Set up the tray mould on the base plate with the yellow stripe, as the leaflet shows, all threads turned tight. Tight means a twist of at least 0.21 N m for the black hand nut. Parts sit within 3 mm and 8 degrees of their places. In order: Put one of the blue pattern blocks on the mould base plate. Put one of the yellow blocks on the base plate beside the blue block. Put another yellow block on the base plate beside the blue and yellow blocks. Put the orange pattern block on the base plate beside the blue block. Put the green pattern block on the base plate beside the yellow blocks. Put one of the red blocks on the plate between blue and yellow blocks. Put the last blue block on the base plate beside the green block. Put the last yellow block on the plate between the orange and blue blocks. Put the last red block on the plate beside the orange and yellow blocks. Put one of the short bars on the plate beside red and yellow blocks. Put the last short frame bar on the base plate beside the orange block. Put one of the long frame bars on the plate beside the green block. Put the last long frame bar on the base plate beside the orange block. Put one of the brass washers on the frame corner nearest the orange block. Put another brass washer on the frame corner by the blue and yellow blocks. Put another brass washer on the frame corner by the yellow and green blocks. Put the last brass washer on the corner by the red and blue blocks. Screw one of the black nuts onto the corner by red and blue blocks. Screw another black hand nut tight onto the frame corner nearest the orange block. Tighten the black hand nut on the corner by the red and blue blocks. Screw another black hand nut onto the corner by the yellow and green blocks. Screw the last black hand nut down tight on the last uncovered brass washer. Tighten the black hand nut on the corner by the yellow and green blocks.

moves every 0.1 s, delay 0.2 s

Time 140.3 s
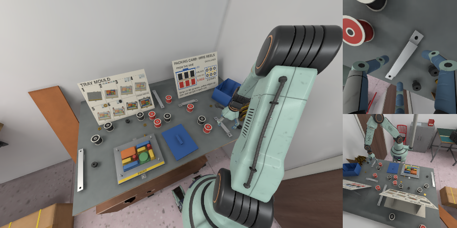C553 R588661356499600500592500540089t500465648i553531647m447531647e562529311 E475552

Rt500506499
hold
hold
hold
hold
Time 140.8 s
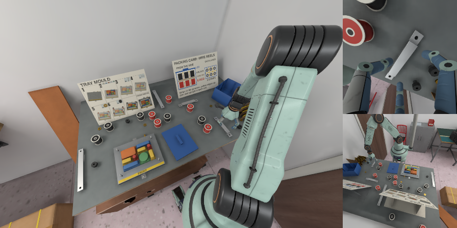C553 R588661356499600500592500540082t500475647i553531647m447531647e562529311 E475552

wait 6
R500505499500501499500
R500511498
R500514499
R500515500
R500513500
R500510500
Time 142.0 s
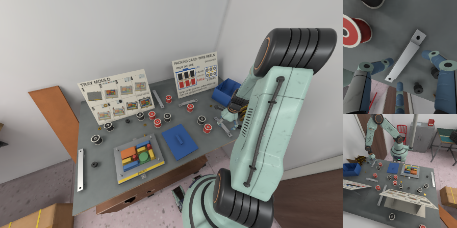C553 R588665355500600500592500539082t500475646i553531647m447531647e563531314 E475552

hold
R500501500
hold
hold
hold
Rt500511501i486492500m514492500
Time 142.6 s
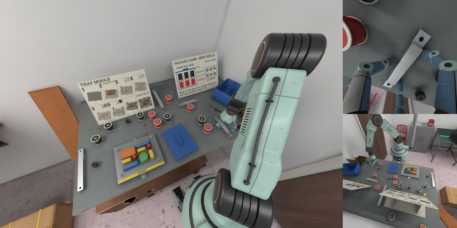C553 R588670355500600500592500539082t500475646i553531647m447531647e564533316 E475552

hold
Rt500513499
Rt500512497i493495499m507496499
Rt500517494i493494499m507495499
Rt500519492i492492499m508492498
Rt500520490i492489499m508489498
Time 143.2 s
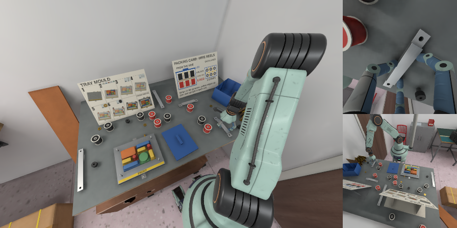C553 R588670355500600500592500539056t500487648i540525647m459525647e564533316 E475552

Rt500522488i492485499m508485498
Rt500523486i492482498m508482498
Rt500524484i492480497m508480497
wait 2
R500488500499500500500
R499476500
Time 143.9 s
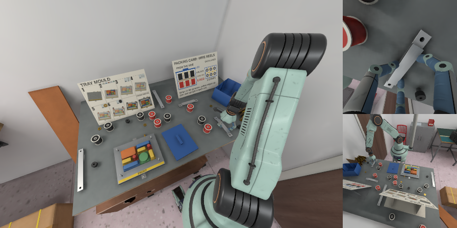C553 R588670355500600500592500539053t500490647i539526647m461526647e564533316 E475552

R497468499500496500500
R492466496500489500500
R477468492500475500500
R462473487499461500500
R452479483499456500500
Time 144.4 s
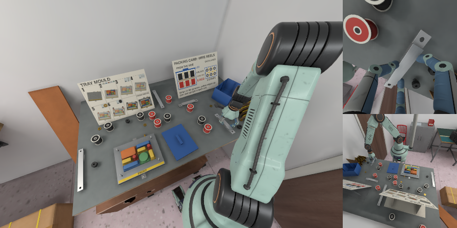C553 R586657355500600500589500546053t500490647i539526647m461526647e560526308 E475552

R449485482499457501500
R448491481499460501500
R448494481499462501500
R447496481499463501500
R447497481500464501500
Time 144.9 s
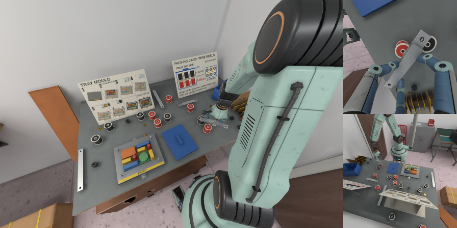C553 R561647346501600500532500595053t500490647i539526647m461526647e546516295 E475552

R447499481500465501500
R446500481499465501500
R447501482499466501500
R446502481499464502500
R446503481499464502500
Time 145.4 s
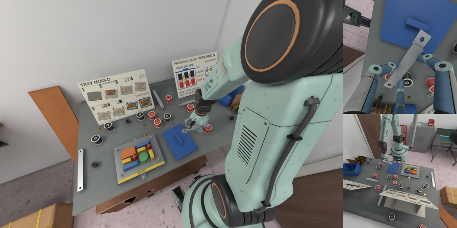C553 R532646336502600500465501594053t500490647i539526647m461526647e536512286 E475552

R447504481499465501500
R447505481499464501500
R446506482499462502500
R447508482499460502500
R448509482499458501500
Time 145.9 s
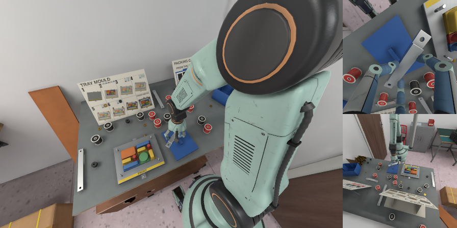C553 R503648326502600500414502550053t500490647i539526647m461526647e527513284 E475552

R456510484499460501500
R464510487499463502500
R477509492499472502500
R487508496500481501500
R494505498500491501500
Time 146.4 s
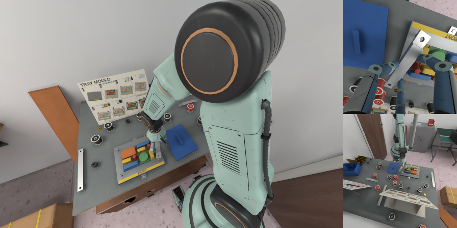C553 R477652317501600499402501478053t500490647i539526647m461526647e514517287 E475552

hold
R500500500
R500500500500500500500
hold
hold
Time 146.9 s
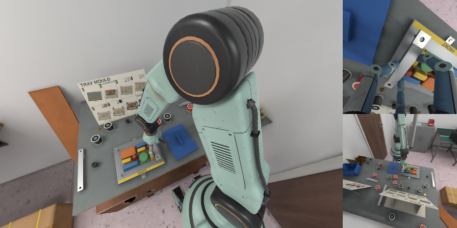C553 R474655316500600499408500461053t500490647i539526647m461526647e511519288 E475552

hold
R501500500500500501500
R502502500500500502500
R502504500500500502500
R501504500500500502500
R500503500
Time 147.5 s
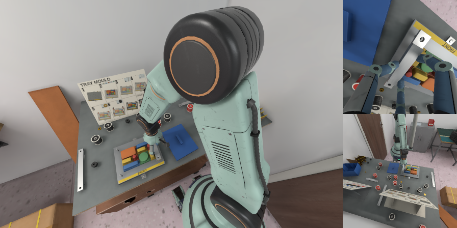C553 R474656316499600499408498461053t500490647i539526647m461526647e511519288 E475552

R500503500
hold
R500501500
hold
hold
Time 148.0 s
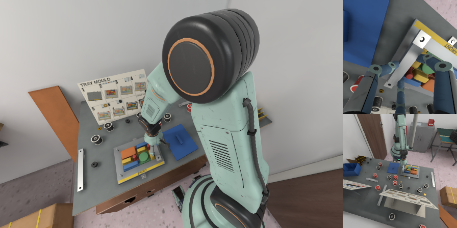C553 R474657316497600499408497461053t500490647i539526647m461526647e511520289 E475552

hold
R499499499
R498499499
R498500499
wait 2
Rt500503498i510506500m490506500
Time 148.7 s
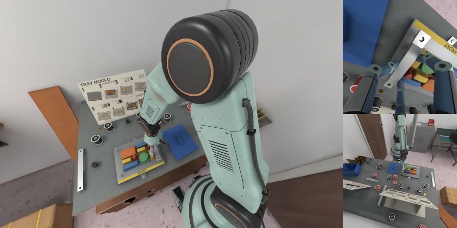C553 R474657316497600499408497461053t500489647i539525647m461525647e510520289 E475552

Rt500501500i516510499m484509499
Rt500501500i517509499m483509499
Ri516509497m484509497
Ri505502500m494504500
Ri498499501m500500501
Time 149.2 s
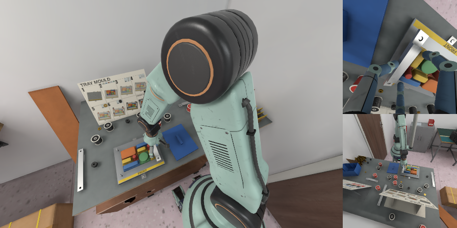C553 R474657316497600499408497461077t500488648i554534646m446533646e510520289 E475552

Rm504498501
Ri496498501
hold
hold
R500501500498500504500
R501503500496500508500m501500501
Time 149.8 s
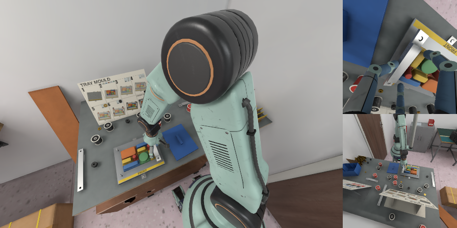C553 R474657315497600499408497461078t500488648i554534647m444535646e510520289 E475552

R502504500494500512500
R502505500493500514500
R502505501493500515500
R502504502494500515500i500499500m499499500
R501503502496500511500i501499500
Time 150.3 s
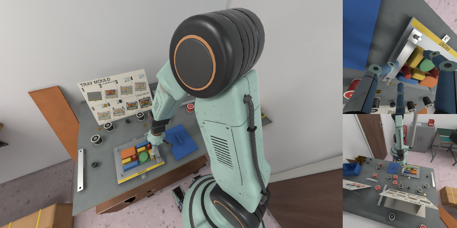C553 R474659315481598491410479462077t500489648i554534647m445535647e514520292 E475552

R501503501497500507500i501499500m499499500
hold
hold
Rm499499500
hold
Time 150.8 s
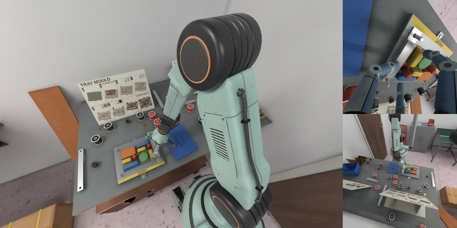C553 R474661316465592485415462464077t500489647i555532647m444533647e516522298 E475552

Rt500493499i492495499m508495499
Ri490493500m510494500
Ri491494500m509495500
hold
hold
hold
